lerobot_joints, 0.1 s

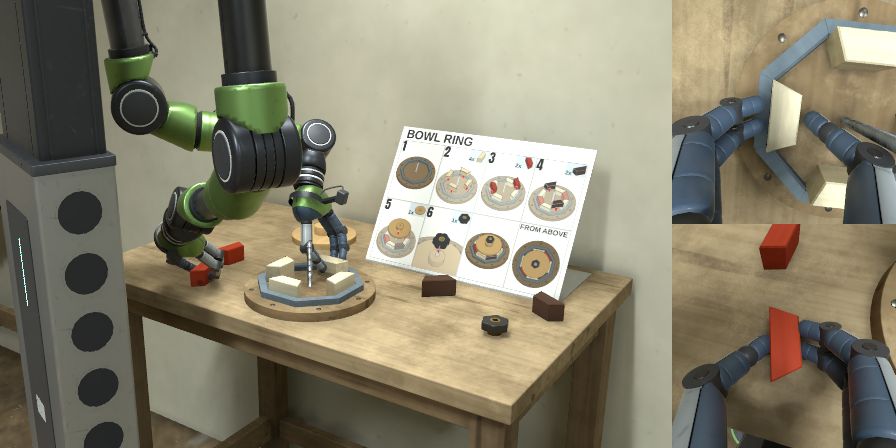R joints -83 -18 86 19 -16 101, 184 146 29, 54 40 -74, 63 -77 5, 21, tips 0 -18 144, 12 20 146, -12 19 146. L joints -21 -2 83 38 -99 35, 388 0 50, 16 -30 -94, -93 -37 -4, 36, tips 0 27 145, 12 -26 146, -12 -26 146. Torso joints 807. Base. Camera -436 -1231 600, 54 79 -31, 83 -56 0
{"right_j1.pos": -82.9, "right_j2.pos": -17.7, "right_j3.pos": 85.9, "right_j4.pos": 19.4, "right_j5.pos": -16.0, "right_j6.pos": 101.0, "right_grip.pos": 17, "right_thumb_x.pos": 0.0, "right_thumb_y.pos": -18.5, "right_thumb_z.pos": 144.3, "right_index_x.pos": 11.5, "right_index_y.pos": 20.4, "right_index_z.pos": 145.9, "right_middle_x.pos": -11.5, "right_middle_y.pos": 19.4, "right_middle_z.pos": 146.0, "left_j1.pos": -20.7, "left_j2.pos": -1.8, "left_j3.pos": 82.9, "left_j4.pos": 37.9, "left_j5.pos": -98.9, "left_j6.pos": 34.8, "left_grip.pos": 29, "left_thumb_x.pos": 0.0, "left_thumb_y.pos": 27.1, "left_thumb_z.pos": 145.2, "left_index_x.pos": 11.5, "left_index_y.pos": -25.9, "left_index_z.pos": 146.1, "left_middle_x.pos": -11.5, "left_middle_y.pos": -26.0, "left_middle_z.pos": 146.1, "t1.pos": 806.9, "forward.pos": 0.0, "left.pos": 0.0, "turn_left.pos": 0.0}

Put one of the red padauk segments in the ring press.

{"right_j1.pos": -82.9, "right_j2.pos": -18.0, "right_j3.pos": 86.8, "right_j4.pos": 18.8, "right_j5.pos": -16.6, "right_j6.pos": 101.5, "right_grip.pos": 5, "right_thumb_x.pos": 0.0, "right_thumb_y.pos": -8.6, "right_thumb_z.pos": 141.2, "right_index_x.pos": 11.5, "right_index_y.pos": 11.0, "right_index_z.pos": 143.0, "right_middle_x.pos": -11.5, "right_middle_y.pos": 11.0, "right_middle_z.pos": 143.7, "left_j1.pos": -20.6, "left_j2.pos": -2.0, "left_j3.pos": 83.9, "left_j4.pos": 38.0, "left_j5.pos": -99.5, "left_j6.pos": 35.3, "left_grip.pos": 29, "left_thumb_x.pos": 0.0, "left_thumb_y.pos": 27.1, "left_thumb_z.pos": 145.1, "left_index_x.pos": 11.5, "left_index_y.pos": -25.3, "left_index_z.pos": 146.1, "left_middle_x.pos": -11.5, "left_middle_y.pos": -26.1, "left_middle_z.pos": 146.1, "t1.pos": 807.0, "forward.pos": 0.0, "left.pos": 0.1, "turn_left.pos": 0.0}
